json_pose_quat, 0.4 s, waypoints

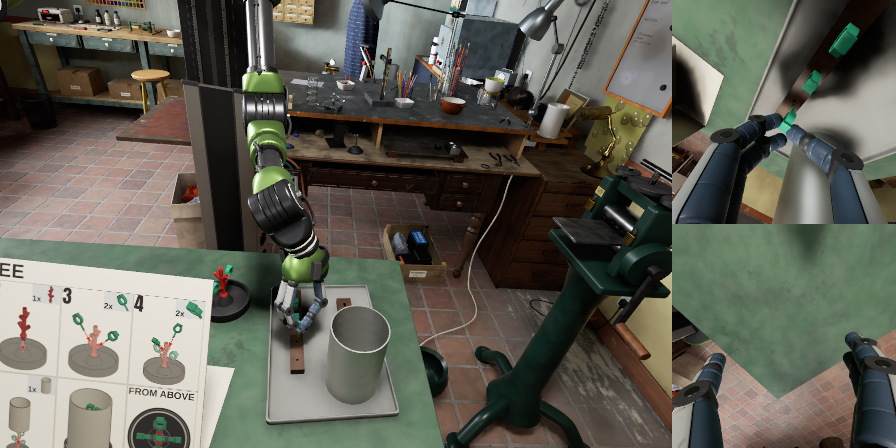R 700 -197 203, 1 0 -100, 95 -31 1, 126, tips 0 -75 146, 12 74 147, -12 74 147. L 603 523 78, 39 6 -92, -67 70 -24, 0, tips 0 11 145, 12 -10 147, -12 -3 145. Base. Camera 1060 661 631, -82 -16 -56, -25 97 9
{"right": {"position": [0.700, -0.197, 0.203], "rotation": [0.002, 0.809, 0.588, 0.002], "gripper": 0.126, "thumb": [0.000, -0.075, 0.146], "index": [0.012, 0.074, 0.147], "middle": [-0.012, 0.074, 0.147]}, "left": {"position": [0.603, 0.523, 0.078], "rotation": [0.196, -0.383, 0.901, -0.053], "gripper": 0.000, "thumb": [0.000, 0.011, 0.145], "index": [0.012, -0.010, 0.147], "middle": [-0.012, -0.003, 0.145]}, "base": [0.000, 0.000, 0.000]}

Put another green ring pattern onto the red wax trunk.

{"left": {"position": [0.594, 0.476, 0.111], "rotation": [0.157, -0.334, 0.909, -0.194], "thumb": [0.000, 0.007, 0.143], "index": [0.012, -0.003, 0.145]}}
